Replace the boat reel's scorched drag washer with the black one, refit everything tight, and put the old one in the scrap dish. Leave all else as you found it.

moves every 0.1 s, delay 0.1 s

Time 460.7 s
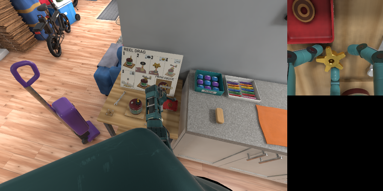C554 R524696370500600500430500429053t500465653i530518653m470517652e512629292 E566554

hold
Rt500503500i497498500m502499500
Rt500505500i495497500m504498500
Rt500505500
Rt500505500i495497500m504498500
Rt500505500i495497500m504498500
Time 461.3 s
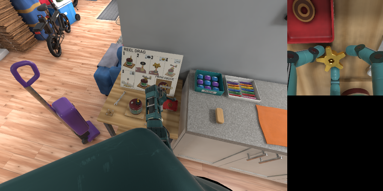C554 R524696370500600500430500429044t500470652i526515653m473515652e512629292 E566554

Rt500505500i495497500m504498500
Rt500502500i499500500m504498500
Rt500502499i497498499m502499499
Rt500505498i493496497m506497498
Rt500507498i490494496m508496497
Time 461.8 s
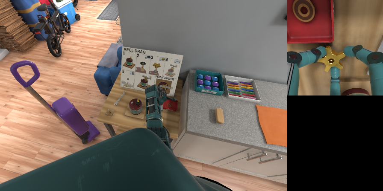C554 R524696370500600500430500429037t500474652i523513653m477513652e512629292 E566554

hold
Rt500506498
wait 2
R498488499
R495475499500499500500
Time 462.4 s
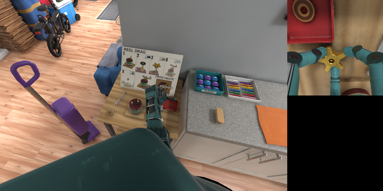C554 R524696370500600500430500429036t500474652i523513653m477513652e512629292 E566554

R485463497500496500500
R475458494500494500500
R469455492500493500500t500507497i489493495m509496496
R467453492500493500500t500508497i488493495m510495496
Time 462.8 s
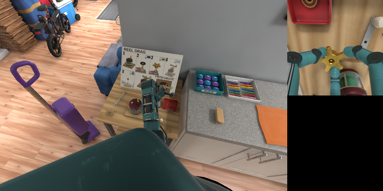C554 R516681368500600501434501425036t500474652i523513653m477513652e509631290 E566554

R467453492499493500500m510495496
R467453493499493500500i487492495m510495496
R467453493499493500500i487492495m510495496
R467456493499493501500i488493495m510495496
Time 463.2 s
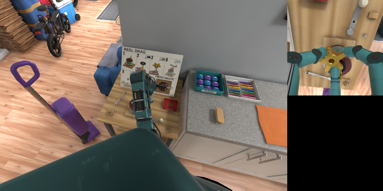C554 R503661365501600501442501419035t500475652i523513653m478513652e504630290 E566554

R470472493499493501500
R476492494499495500500
R487510497500497500500
R496518499
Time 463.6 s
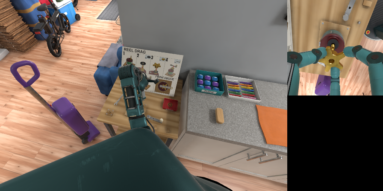C554 R492653362500600500449500414035t500475652i523513653m478513652e498628292 E566554

R500514500
Rm510496496
R500500500m510496496
Rm510496496
Ri488492495m510496496
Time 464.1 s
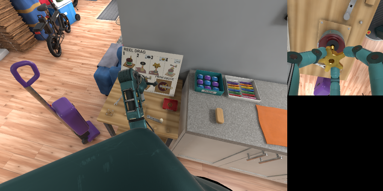C554 R492657362500600500449500414035t500475652i523513653m478513652e498629290 E566554

R500502500m510496496
R500504500499500500500m510496496
R500506500m510496496
R500505501m510496496
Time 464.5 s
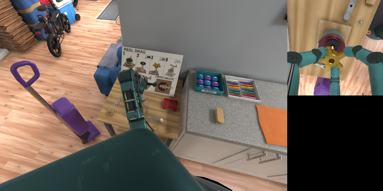C554 R492658362500600500449500414035t500475652i523513653m478513652e498629290 E566554

R500506500m510496496
R500506500m510496496
R500506500m510497496
R500505500m510497496
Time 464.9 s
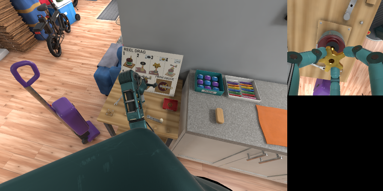C554 R492661362500600499449500414035t500475652i523513653m478513652e498630289 E566554

R500505499i488492494m510497496
R500506499i488492494m510497496
R500506500i488492495m510497497
R500506500i488492495m510497497
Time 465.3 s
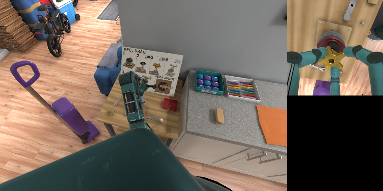C554 R492663362500600499449500414035t500475652i523513652m478513652e499631288 E566554

R500505500i488492495m510497497
R500505500m510497496
R500505500i488492495m510497496
R500505500i488492495m510497496
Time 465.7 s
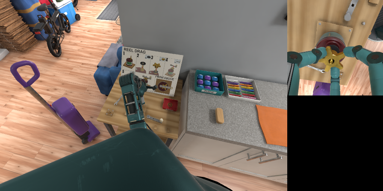C554 R492666362500600499449499414035t500475652i523513653m478513652e499631288 E566554

R500503500i488492495m510497497
Ri488492495m510497497
Ri488492495m510497497
Ri488492494m510497496
Rt500506498i491494496m507498497
Rt500502499i497498499m502499499
Rt500499500i501500500m499500500
Rt500498500m499501500
Rt500498500i501501500m498501500
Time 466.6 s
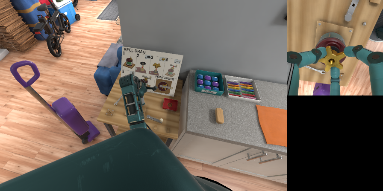C554 R492667362500600500449500414039t500473652i525514653m476514652e499631287 E566554

Rt500498500i502501500m498501500
Rt500495500i505503500m495503500
Rt500489500i509505500m491505500
Rt500485500i512507499m487507500
hold
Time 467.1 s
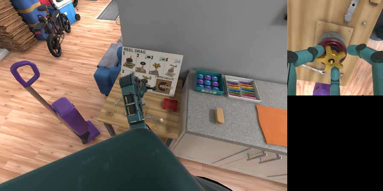C554 R492667362500600500449500414058t500462652i533519653m468518652e499631287 E566554

Ri505503500
Ri502501500
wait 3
R502500500
R505500500
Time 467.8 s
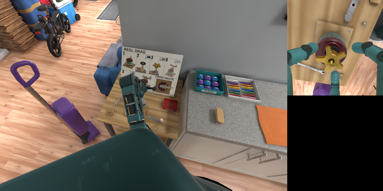C554 R492667362500600500449500414071t500456652i538522652m462522652e499631287 E566554

R507500500
R507499500
R506499500
R506499501
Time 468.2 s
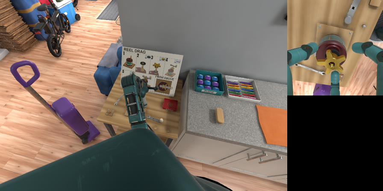C554 R494667363500600500449500414071t500456652i538522652m462522652e500632287 E566554

R504500504
R502500509
R504500514
R509500518
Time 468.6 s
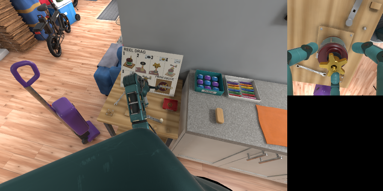C554 R496667364500600499449499414071t500456652i538522652m462522652e501631289 E566554

R515500516
R519500511
R521500502m502499500
R521500495m503498500
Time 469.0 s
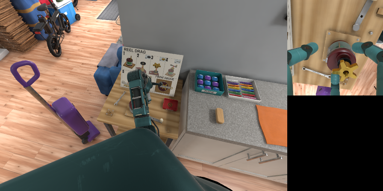C554 R502667370500600499449499414073t500456652i538522652m459523652e504628293 E566554

R518500488m504498500
R514501482m505497500
R506501478
R499501477m503498500
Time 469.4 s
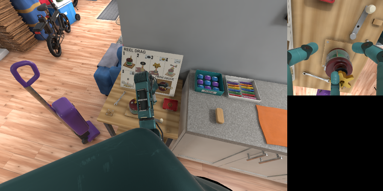C554 R508667365500600500449500414071t500456652i538522652m462522653e507632288 E566554

R491500480
R485501484
R480501491m498501500
R478501497
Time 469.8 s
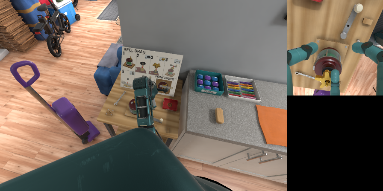C554 R504667358500600500449500414068t500456652i538522652m466519652e504635283 E566554

R479500505m496503500
R481500511m494503501
R487500517m494504501
R494500521m495503501
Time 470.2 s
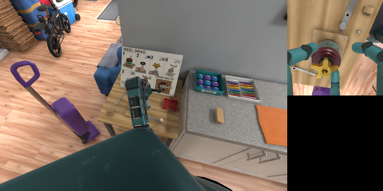C554 R496667360500600499449499414070t500456652i538522652m464521652e501632287 E566554

R502500522m496502500
R508500521
R515500516
R519500510
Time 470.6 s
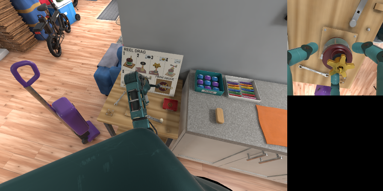C554 R498667369500600499449499414074t500456652i538522652m458524653e502628292 E566554

R522500502m502499500
R521500495m504498500
R519500488m505497500
R514501482m506496499
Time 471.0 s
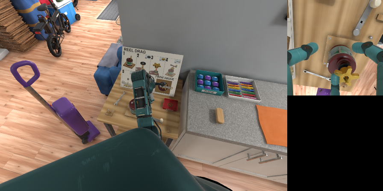C554 R506667369500600500449500414075t500456652i538522652m457525653e506629291 E566554

R507501477m507496499
R499501476
R491500479
R485501484
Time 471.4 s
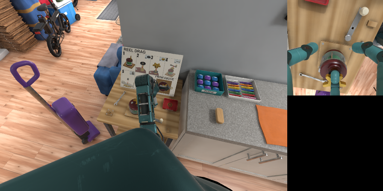C554 R508667361500600500449500414069t500456652i538522652m465520652e506634285 E566554

R480501491m499501501
R478501497m497502501
R479501505
R482501510m495503501
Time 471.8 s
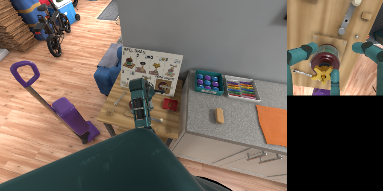C554 R500667358500600500449500414068t500456652i538522652m466519652e503634284 E566554

R489500509m494503501
Rm494503501
R499500501
Rm496502500
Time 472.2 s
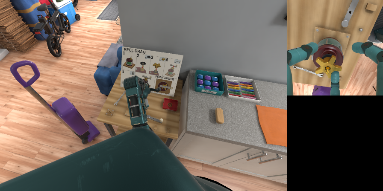C554 R496667360500600499449499414071t500456652i538522652m462522653e501633285 E566554

hold
R500500501
R499500509m500500499
R498500517m502499500
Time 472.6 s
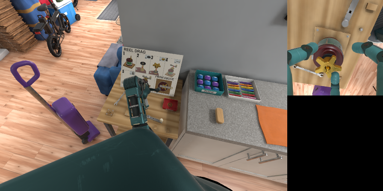C554 R496667361500600499449500414073t500456652i538522652m459523653e501632286 E566554

R502500521
R508500520m502499500
R515500516m502499500
R519500510
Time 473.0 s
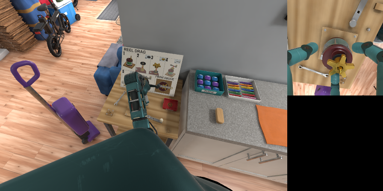C554 R498667369500600499449499414073t500456652i538522652m460523653e502628292 E566554

R522500502m503498500
R521500495
R519500488m504497499
R513501482m505497499
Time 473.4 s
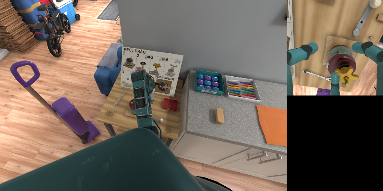C554 R506667369500600500449500414073t500456652i538522652m460523653e506630291 E566554

R506501478
R499500478
R491500480
R485501484
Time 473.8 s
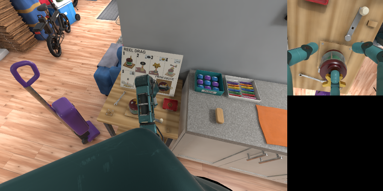C554 R508667361500600500449500414069t500456652i538522652m465520652e506634284 E566554

R481501490m498501500
R479501496m497502501
R479500505m495503501
R481500512
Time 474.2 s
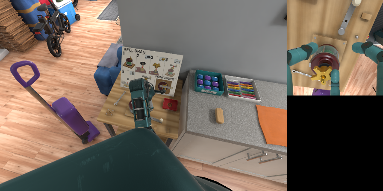C554 R500667358500600500449500414068t500456652i538522652m466520652e503635284 E566554

R487500518m494503501
R493500521m495503501
R501500522
R508500520m497502500
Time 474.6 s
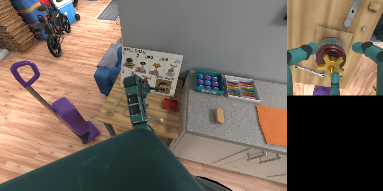C554 R496668364500600499449499414072t500456652i538522652m462522653e501631288 E566554

R516500515m499500500
R520500510
R521500503m503498500
R521500496
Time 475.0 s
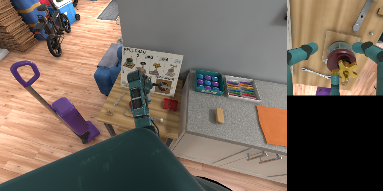C554 R502668370500600499449499414075t500456652i538522652m457525653e504628293 E566554

R518500488m505497499
R514501482m506496499
R507501477m507496499
R499501476
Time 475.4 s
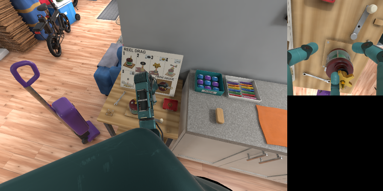C554 R508667367500600500449500414073t500456652i538522652m460523652e506631289 E566554

R491501479
R485501483
R480501490
R478501497m497502500
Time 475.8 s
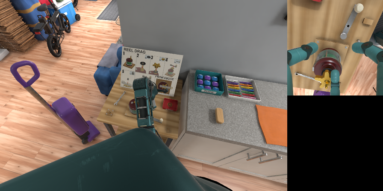C554 R505668359500600500449500414068t500456652i538522652m466520652e505635283 E566554

R479501505m496502501
R482500511m495503501
R488500513m494503501
R494500513m495503501
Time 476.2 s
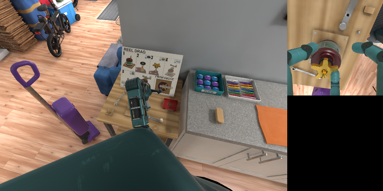C554 R497668360500600499449499414069t500456652i538522652m465520652e502634285 E566554

R498500512m495503501
R501499512
R502499510
R503500509
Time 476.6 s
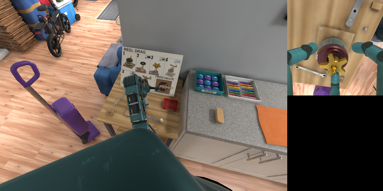C554 R496668365500600499449499414073t500456652i538522652m459523653e501630289 E566554

R503500508m501500499
R504500508m502499499
R505500507m503498499
R506500506m505497499
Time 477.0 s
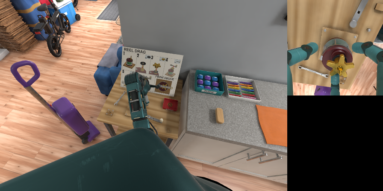C554 R497668368500600499450499414075t500456652i538522652m457525653e501629291 E566554

R505499505
Rm508496499
Rm509495499
Rm510494499
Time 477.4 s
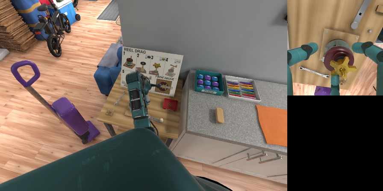C554 R498668368500600499450499413076t500456652i538522652m456525653e502629292 E566554

R502500503t500503500i498499500m503499500
R500500501t500508500i493496500m501500500
R498499498t500512500i490494500m500500499
R497500496t500512500i490494500m500500499
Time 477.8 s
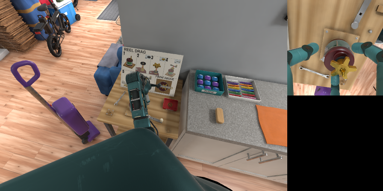C554 R497668368500600499450500413070t500461652i534520652m456526653e501629291 E566554

R496498495t500504500i496498500m501499500
R497488495t500503499i496497499m508495500
R499475496t500506498i492495497m514492499
R505465495t500502500i499499500m501499500
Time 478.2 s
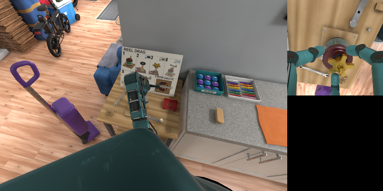C554 R496666366500600500449500414058t500469652i528516652m458525652e501630290 E566554

R513466491t500502501i498499501m501499500
R523490484500499500500m503498501
R531517478m510494501
R535535474m510494500
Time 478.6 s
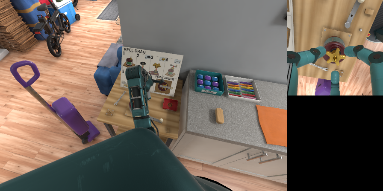C554 R501655363500600500450500414049t500472652i524514652m463521652e503630290 E566554

R535538474499499500500t500501500m504498500
R534539475t500505498i495497498m503498498
R533537477t500501500i500500501m502499500
R530534478i499500500m502499500
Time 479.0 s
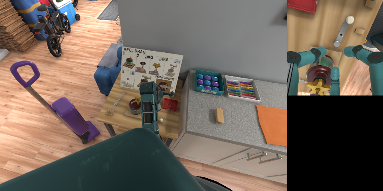C554 R515670353500600499451499413040t500474652i523513652m472516652e510639277 E566554

R526530480500499499500t500502500i496498499m505497499
R521524484t500498500i501501500m503498500
R515517489
R508510494
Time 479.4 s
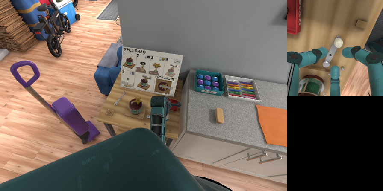C554 R527683344500600499452500412035t500474652i521512652m476514652e514644266 E566554

hold
hold
hold
hold
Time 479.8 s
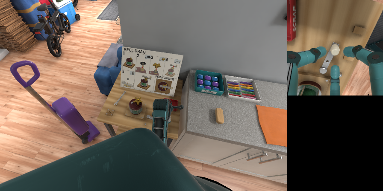C554 R528685343501600499452500412038t500472652i523513652m476514652e514644265 E566554

hold
R500507500501501501500
R499514500501503501500
R500519499
R500519500
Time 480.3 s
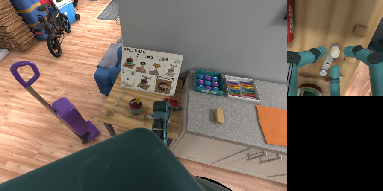C554 R528689343500600500449500414038t500472652i523513652m476514652e514644264 E566554

R500517500
R500513500
R500507500
hold
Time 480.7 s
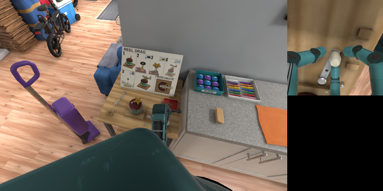C554 R528695343500600500449500414038t500472652i523513652m476514652e514645263 E566554

hold
R500500499t500502500i498499500m502499500
Rt500504500i496498500m504498500
hold
Rt500504500i496498500m504498500
Rt500504500i496498500m504498500
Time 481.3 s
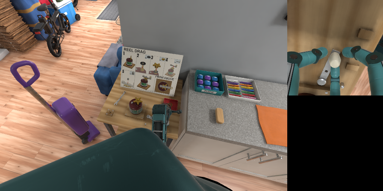C554 R528695343500600500449500414031t500476652i520512652m479512652e514645263 E566554

Rt500504500i496498500m504498500
Rt500504500i496498500m504498500
Rt500504500i496498500m504498500
Rt500504500i496498500m504498500
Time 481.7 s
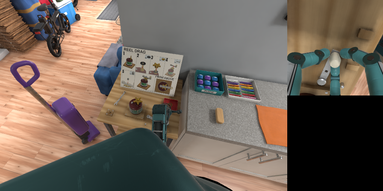C554 R528695343500600500449500414021t500481652i516509652m484509652e514645263 E566554

Rt500504500i496497500m504498500
Rt500501500i499499500m501500500
Rt500505498i493496496m507496496
Rt500509495i487492492m513493492
Rt500513493i483490489m516491490
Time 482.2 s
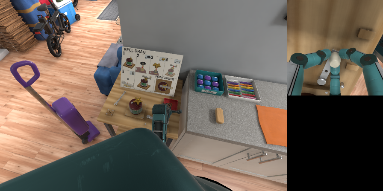C554 R528695343500600500449500414016t500483652i514508653m486508652e514645263 E566554

hold
R500500500i485491491
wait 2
R500488500
R500475500
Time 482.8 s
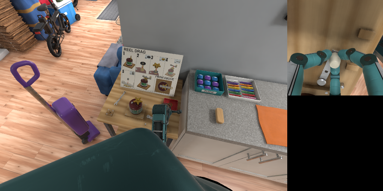C554 R528695343500600500449500414014t500484652i513507652m487508652e514645263 E566554

R500461501
R499453501
R497447503500499500500
R493446506500498500500
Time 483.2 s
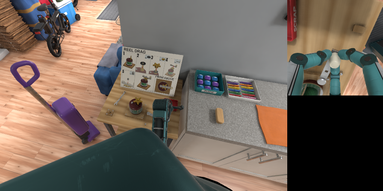C554 R528679344500600501449501414014t500484652i513507652m487508652e514643267 E566554

R484450512500497500500
R476454518499495500500
R470459522499494500500
R467462525500493500500
